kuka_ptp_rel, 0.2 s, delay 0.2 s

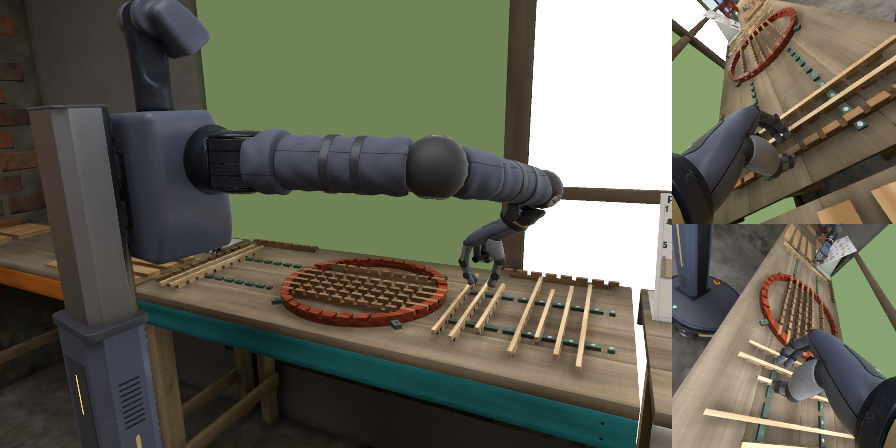R joints 87 76 -101 68 131 -84 -105, 450 -499 915, 0 0 -100, 0 100 0, 24, tips 15 27 124, 23 67 126, 6 67 126, -10 40 66, -21 39 59. L joints 70 76 -95 76 133 -64 -99, 448 452 827, 0 -1 -100, -17 99 -1, 24, tips 15 -28 124, 24 -66 125, 6 -66 125, -10 -40 66, -21 -39 60. Torso joints 690. Base. Camera -452 -877 1269, 74 63 -23, 64 -77 -4

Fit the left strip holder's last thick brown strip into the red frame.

R: GRIP(24.8)
L: PTP_REL {A1 -1.28, A2 -0.71, A3 0.00, A4 -0.97, A5 0.56, A6 0.76, A7 -1.15}
L: GRIP(15.2)
L: SET_thumb({thumb_x -0.1, thumb_y -5.1, thumb_z 0.0})
L: SET_index({index_x 0.0, index_y 5.1, index_z 0.0})
L: SET_middle({middle_x 0.0, middle_y 4.1, middle_z 0.0})
